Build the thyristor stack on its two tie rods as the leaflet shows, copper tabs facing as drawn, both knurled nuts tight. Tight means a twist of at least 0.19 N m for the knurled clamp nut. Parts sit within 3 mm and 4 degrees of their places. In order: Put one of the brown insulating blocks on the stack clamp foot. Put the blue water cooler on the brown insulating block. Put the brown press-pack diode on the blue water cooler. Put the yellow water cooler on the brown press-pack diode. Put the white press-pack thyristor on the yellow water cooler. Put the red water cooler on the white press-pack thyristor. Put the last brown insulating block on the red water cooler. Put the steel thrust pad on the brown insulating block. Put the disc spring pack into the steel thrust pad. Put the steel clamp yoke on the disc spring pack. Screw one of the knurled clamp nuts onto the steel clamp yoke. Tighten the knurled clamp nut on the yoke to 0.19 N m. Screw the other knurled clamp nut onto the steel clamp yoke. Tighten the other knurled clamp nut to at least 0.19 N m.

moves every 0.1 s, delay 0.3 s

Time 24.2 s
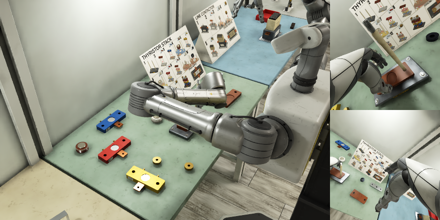C539 R582639578501600500419501558104t509490633i526612635m506613635r489544572e668638586 L524727534500600500582500443066t512490634i526408636m508408636r489455564e478659462

R446528482e446508515 L500450499i500502500m500501500
R447528481e444510511 L498459496
R448527481 L492472489500499500500
R448529482 L483483482500498500500
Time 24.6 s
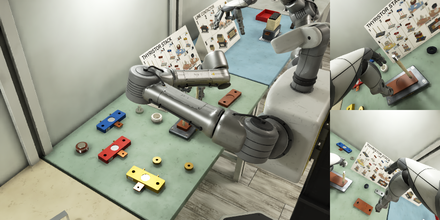C539 R561650572501600500419501558104t509490633i526612635m506613635r489544572e648640594 L524704534500600500582500443083t511498634i526398636m507398636r489457571e478643460

R447529482 L472491473500497500500
R447530482 L464498464500496500500
R448529482501501501500 L459503460500496500500
R449530482 L458506458499496500500e480507445
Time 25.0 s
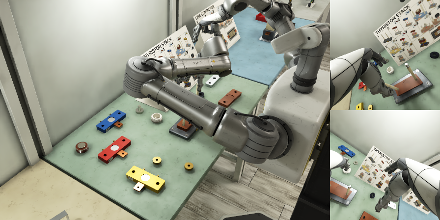C539 R538662565501600499419501558104t509490633i526612635m506613635r489544572e623645597 L520691530500600500583500444082t511498634i525400636m507400636r489456571e476635454

R449530482 L457509458499496500500e484507443
R449530483500500502500 L457512458499496500500e487510441
R450530483 L458513458500496500500e492512441
R450532483 L458514458500495500500e496512441
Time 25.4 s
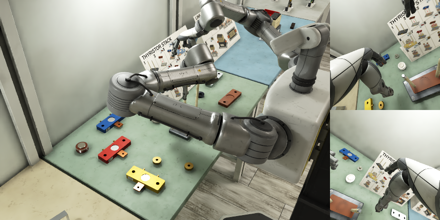C539 R515676558502600500419501559104t509490633i526612635m506613635r489544572e600652595 L502692514500600500586500449082t511498634i525400636m507400636r489456571e466637432

R449532483 L458515459500495500500e500512442
R450531484 L459516460500496501500e504511445
R451532485 L460517461500496501500e507509447
R451532485 L463517464500496500500
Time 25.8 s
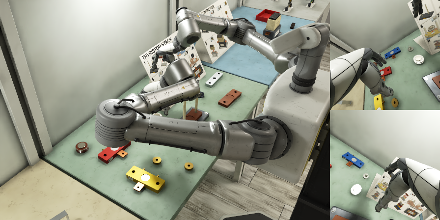C539 R493690551501600499419501559104t509490633i526612635m507613635r489544572e581659588 L483698495500600500589500455082t511498634i525400636m507400636r489456571e462641405

R451533484 L469516469500496500500
R452533485 L477513477500497501500
R453534486 L486510486
R453535486e467517458 L493506493
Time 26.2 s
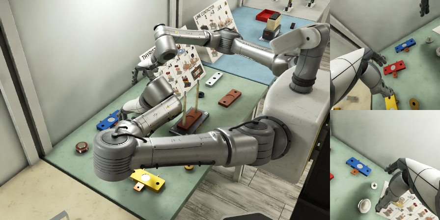C539 R470704545501600499419502559104t509490633i526612635m507613635r489544572e564666576 L465705478501600500592499460082t511498634i525400636m507400636r489456571e465645382

R456536486501501502500e469517454 L498502497
R461536487e472511454 L501500499500499500500
R470533490e478505460
R481528494e486505470
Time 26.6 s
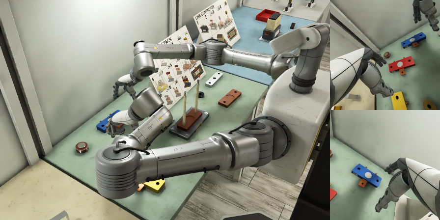C539 R449719538502600499419502559104t509490633i526612635m507613635r489544572e549672560 L457710471500600500593500462082t511498634i525400636m507400636r489456571e468647373

R492519498
R499512500
R501506500 L502499501
R502501500
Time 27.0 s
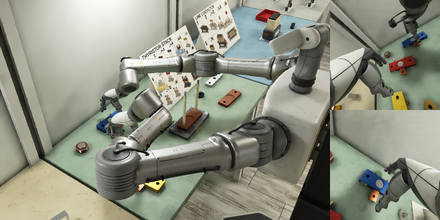C539 R435734534501600500420501560104t509490633i526612635m507613635r489544572e540674543 L457711471500600500593500463082t511498634i525400636m507400636r489456571e468647373

hold
hold
hold
hold
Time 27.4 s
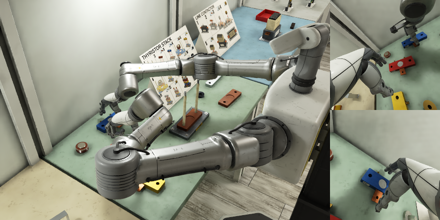C539 R434738534500600500420500560104t509490633i526612635m507613635r489544572e539676542 L457711471500600500593500463082t511498634i525400636m507400636r489456571e468647373

R503498500 L502499501
R504497501 L503498502
hold
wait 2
R502502499t500503501i500498501m500499500
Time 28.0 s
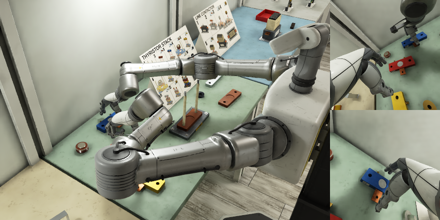C539 R435737534500600500420500560104t509490633i526612635m506613635r489544572e540676543 L457711471500600500593500463082t511498634i525400636m507400636r489456571e468647374

R503506498500499500500t501504501i500496501m500496500
R504512499t500512503i499495502m500495501r500500499
R503516500t500501500i500502499m500499500
R502514500t500499500i500502499m500499500
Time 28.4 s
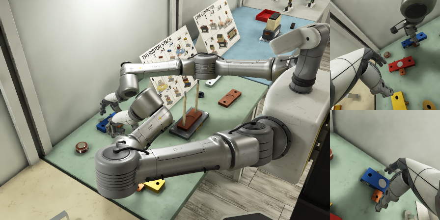C539 R435738534500600500420500560104t509491633i526611635m506612635r489544572e540676543 L458711471500600500593500463082t511498634i525400636m507400636r489456571e468647374

R502509499t499512501i500497501m500493500r500500499
R502504499t500498499i500499500m500499500r500500501 L501499500
Rt500508501i500495501m500496500r500500499
R503502498t499493498i500501499m500503500r500500501
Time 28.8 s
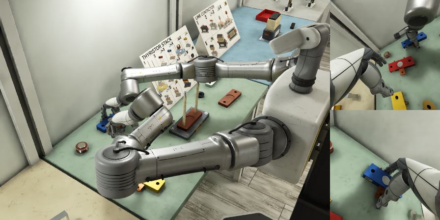C539 R435744534500600500419500559098t509495634i525609636m506609636r489544571e540679542 L458711471500600500593500463082t511498634i525400636m507400636r489456571e468647374

Ri501506498
Ri501508497
Rt500499499i500509497m500499499
Rt501505500i500507498m500496499
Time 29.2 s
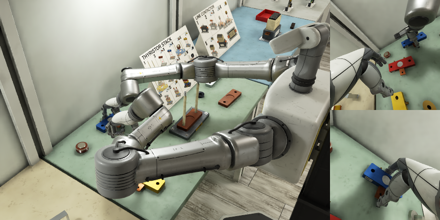C539 R435744534500600500419499559092t510497635i525604637m506606636r489544571e540679542 L457711471500600500593500463082t511498634i525400636m507400636r489456571e468647374

Ri500505498
Rt501506500m500494500
Rt501505500m500494500
Rt500501500i500501500m500494500
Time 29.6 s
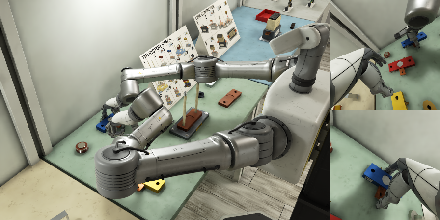C539 R435744534500600500419499559095t510497634i525610636m506605635r489544572e540679542 L457711471500600500593500463082t511498634i525400636m507400636r489456571e468647374

Rt500503500i500496501m500499500
Rt501521501i500487503m500491500r500500498
Rt503540497i499478503m500482498r500500497
Rt504552492i499475502m500475497r500500497
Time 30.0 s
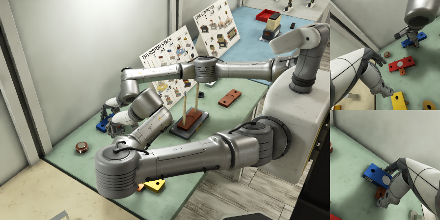C539 R435744534500600501419499559092t510499633i526613635m506601635r489544572e540679542 L457711471500600500593500463082t511498634i525400636m507400636r489456571e468647374

Rt503549492m500473496r500500497
Rt504549491i499479501m500471496r500500497
Rt503549491r500500497
Rt503549491r500500497
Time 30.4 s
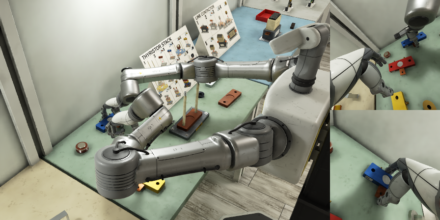C539 R435744534500600500419499559082t511504634i526602637m507601635r489544569e540680542 L457711471500600500593500463082t511498634i525400636m507400636r489456571e468647374

Rt503549491r500501497
R503502498t503549490r500501497
R503497498t503549490r500501497
R503489498t503549490
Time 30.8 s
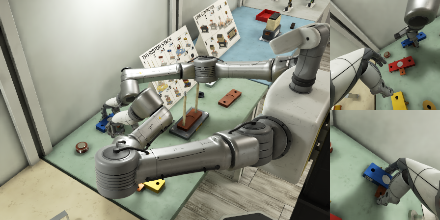C539 R435744534500600500420500559082t511504634i526602637m507601635r489544565e540679542 L457711471500600500593500463082t511498634i525400636m507400636r489456571e468647374

R505474499t503549491r500501498
R509460500t503549491m499471495
R520451500t503549491r500502499
R530446499t503549490e515481531
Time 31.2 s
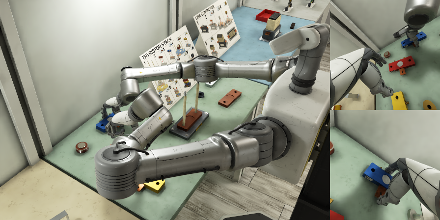C539 R435742533500600500419500559081t511504634i526602637m508602635r489545562e540679542 L457711471500600500593500463082t511498634i525400636m507400636r489456571e468647374

R539448499t503549490
R545452499499499499500t503549490
R549455499t503549490
R551458498500499499500t503549491
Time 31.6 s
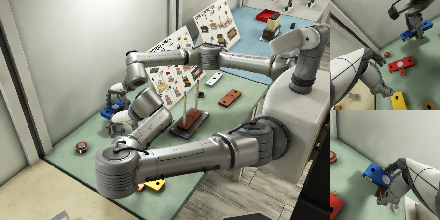C539 R445721533499600500419499559081t511504634i526602637m508601635r489547560e545671554 L458710471500600500593500463082t511498634i525400636m507400636r489456571e468647374

R553460498t504549491
R555462498t504549491e524486525
R556465498t504549490
R556467498499499498500t504549490
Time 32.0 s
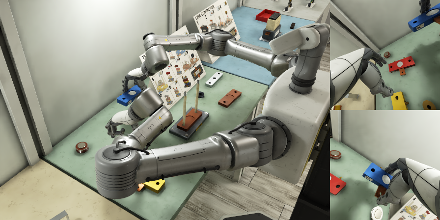C539 R466703532499600500419499558081t511504634i526602637m508602635r489547560e556662569 L457710471500600500593500463082t511498634i525400636m507400636r489456571e468647373

R558468498t504549491
R559470498500499499500t504549491e530475518
R560473498t504549491e534466517
R560478498t504549491e537463515
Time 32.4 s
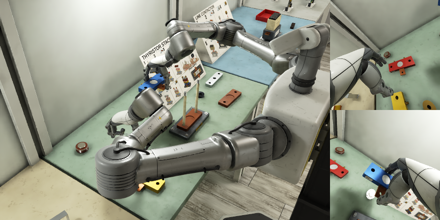C539 R490689531499600500418499557081t511504634i526602637m508602635r489547560e568655580 L457710471500600500593500463082t511498634i525400636m507400636r489456571e468647373

R554485499t504549491e534475513
R545493499500499498500t504549491e527489510
R530505499t504549491
R516514499t504549491
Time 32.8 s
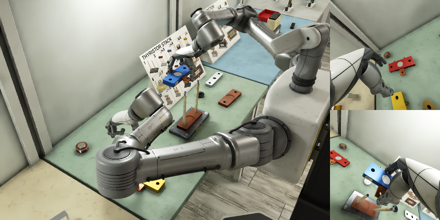C539 R515679531498600500418499557081t511504634i526602637m508601635r489547560e583642587 L458710471500600500593500463082t511498634i525400636m507400636r489456571e468647373

R507516499t504549491
R503512499t504549491
R502506499t504549491
Rt504549491
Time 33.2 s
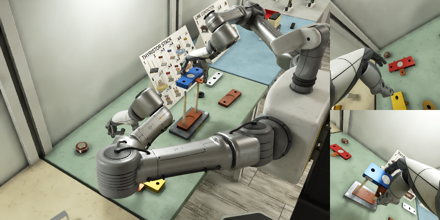C539 R526683531500600500417500556081t511504634i526602637m508601635r489547560e591641590 L458710471500600500593500463082t511498634i525400636m507400636r489456571e468647374

Rt504549491
Rt504549491
Rt504549491
Rt504549491
Rt504549491
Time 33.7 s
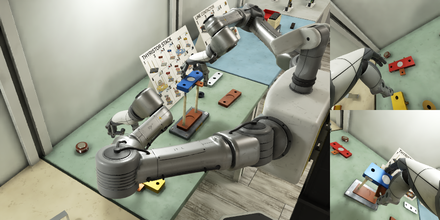C539 R526686530500600500417500556081t511504634i526602637m508602635r489547560e591643591 L457711471500600500593500463082t511498634i525400636m507400636r489456571e468647374

R501499499t504549491
R501499499500500501500t504549491
Rt504549491
Rt504549491
Rt504549491
R503499500t504549491
R505500501500501500500t504549491
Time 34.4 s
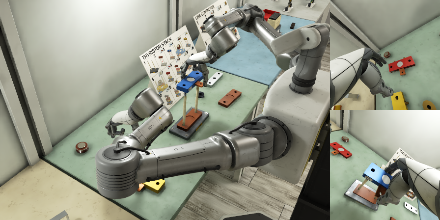C539 R526686530500600500417500556081t511504634i526602637m508602635r489547560e591643591 L458711471500600500593500463082t511498634i525400636m507400636r489456571e468647374

R506503501t504549491
R504506500t504549491
R502507500t504549491
R501507499t504549491
R501505499t504549491
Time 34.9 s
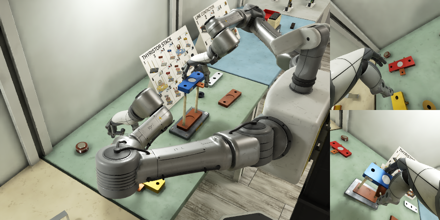C539 R528688531500600500418500557081t511504634i526602637m508602635r489547560e592643591 L458711471500600500593500463082t511498634i525400636m507400636r489456571e468647374

Rt504549491
Rt504549491
Rt504549491
Rt504549491
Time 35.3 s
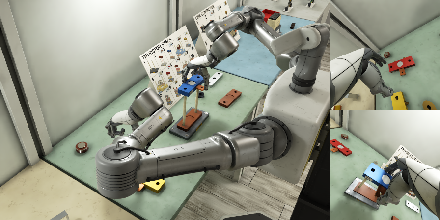C539 R527691531500600499418501557081t511504634i526602637m508602635r489547560e592646592 L457711471500600500593500463082t511498634i525400636m507400636r489456571e468647374

R501501500t504549491
R502505500t504549491
R502514500t504549491
R501524500t504549491
R501534500t504549491
R501540500t505549491
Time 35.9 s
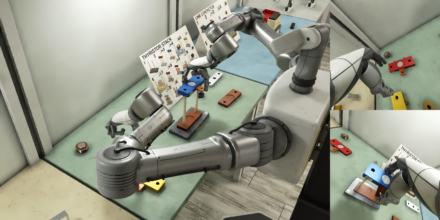C539 R528693531500600500418500557081t511504634i526602637m508602635r489547560e592647592 L457711471500600500593500463082t511498634i525400636m507400636r489456571e468647374

R501545500t505549491
R501546500t505549491
R502543500t505549491m498471496
R502539500t505549491
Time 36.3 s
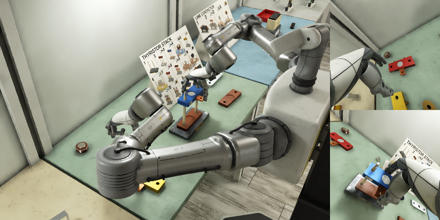C539 R528708531500600499418501557081t511504634i526601637m508601635r489547560e591656592 L458711471500600500593500463082t511498634i525400636m507400636r489456571e468647374

R501531500t505549491
R501522500t505549491m498471495
R501513500t505549491
R501507500t505549491
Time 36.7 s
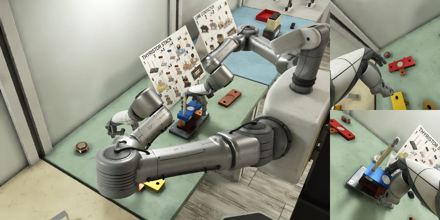C539 R528728531500600499417501556081t511504634i526601637m507601635r489547560e592669592 L457711471500600500593500463082t511498634i525400636m507400636r489456571e468647374

R501503500t505549491m499471495
Rt505549491
Rt505549491
R501500500500501500500t505549491
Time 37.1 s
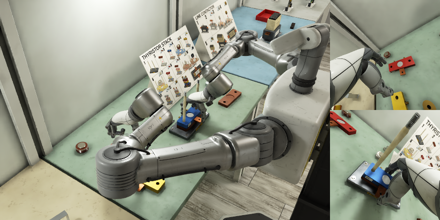C539 R528735530500600500417500556081t511504634i526601637m506601635r489547560e592674591 L458711471500600500593500463082t511498634i525400636m507400636r489456571e468647374

Rt505549491
Rt505549491
Rt502526499i499490501m499485499 L499498501
R501499500t500499500i500499500m500499500 L494497503500499500500
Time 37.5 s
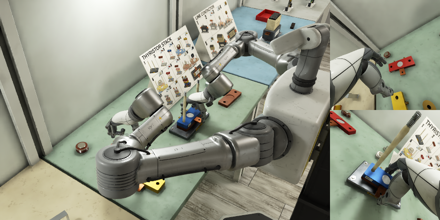C539 R528735530500600500418500557081t511504634i526601637m507601635r489547560e592674591 L458711471500600500593500463082t511498634i525400636m507400636r489456571e468647374

Ri500501500m500501500 L485499507500498500500
L473503512500497500500
R502496500t500501500i500501500m500501500 L462508516500495500500e493505521
R501490500t500501500i500501500m500501500 L452513519500493501500
R501480500t499496500i500502500m500504500 L447517521500493501500
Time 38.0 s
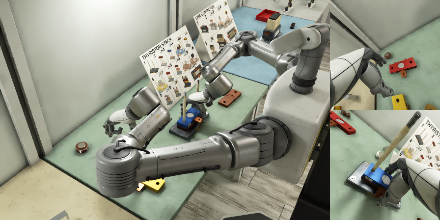C539 R528735531500600500418500557085t510501634i526602637m507602635r489547560e592674591 L454710473500600500594500465082t511498634i525400636m507400636r489456571e467648375

R501468500t499491499i500506499m500508500r500498505 L445520521501493501500
R501455500t499491500i500506499m500507500e500486501 L447521521501493502500e492518535
R501445499t499495500i500505499m500503500r500499506e498466501 L450522520501493502500e493518537
R502442500i500503499m500499500r500499506 L457521518501493502500
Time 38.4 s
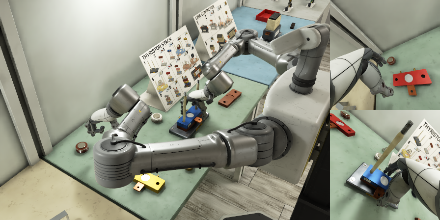C539 R528731531500600500418500557088t510501634i526605637m507604635r489547560e592671592 L434716481501600499596498473082t511498634i525400636m507400636r489456571e464652385

R501444499t500501500r500499505 L468521512500495502500
R502454501r500498504 L481518507500497502500
R502466503500501499500 L492515502
R504479511500505500500 L499510500
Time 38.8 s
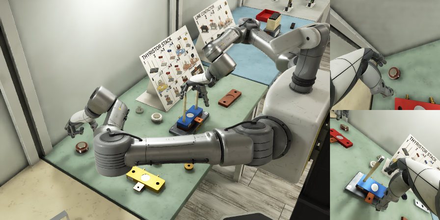C539 R528709531499600500418500557103t509492634i526611635m507610635r489545567e591656592 L411726490502600500599498483082t511498634i525400636m507400636r489456571e461659400

R507492522500510500500i500502499 L501504500
R510501534500514500500i500501499 L502500500
R513506544500518500500i500501499
R515509549500520500500i500502499
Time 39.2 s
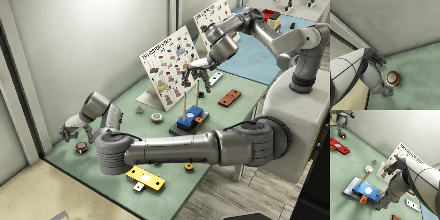C539 R528694533500600500420500560100t509493634i526609636m507609635r489543571e593646592 L406733492501600499599499486082t511498634i525400636m507400636r489456571e461664405

R516511551500521500500
R515512551501521500500
R515513551501522500500
R515514550501522500500
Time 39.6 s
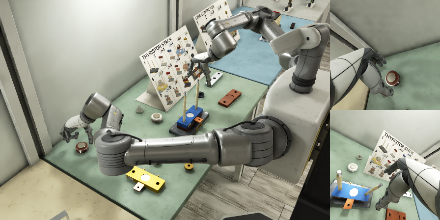C539 R533696551500600499438500578098t509493634i525605637m507609635r489543571e607647596 L406733492500600499599500486082t511498634i525400636m507400636r489456571e461664405

R514515549501521500500
R513516545501519500500
R511515538501516500500
R508512527501511500500
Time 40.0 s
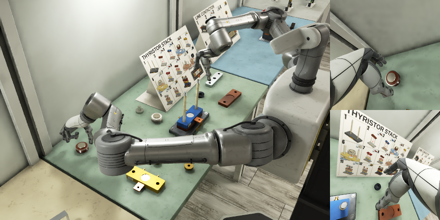C539 R539702574500600499466501594098t509493634i525604637m507609635r489543571e621649598 L406733492500600500599500486082t511498634i525400636m507400636r489456571e461664405

R505509516501507500500
R503506507
R501502501501501500500
hold
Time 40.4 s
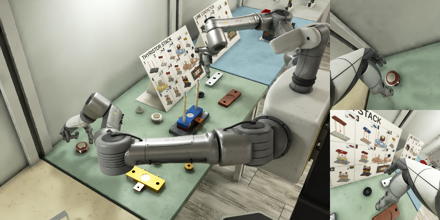C539 R544709591500600499490501599098t509493634i525604637m507609635r489543571e627651598 L406733492500600499599500486082t511498634i525400636m507400636r489456571e461664405

hold
hold
hold
hold
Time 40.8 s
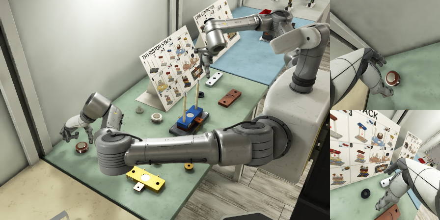C539 R545710593500600500493500600098t509493634i525604637m507609635r489543571e628652598 L406733492500600499599500486082t511498634i525400636m507400636r489456571e461664405

R500499498 L500499499
hold
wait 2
L502503499t501495501i500501500m500503500
L503509499t501494501i500503500m500505500
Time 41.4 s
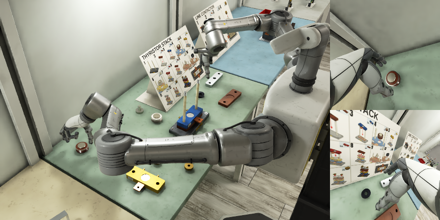C539 R544710592500600500493500600098t509493634i525604637m507609635r489543571e627652598 L406733492500600499599500486082t511498634i525400636m507400636r489456571e461664405

L503516500t501495500
L502521500i500503500m500505500e501511506
L501519499t500498500i500503500m500505500
L500511499t501496500m500505500
L501505499i500503500m500505500
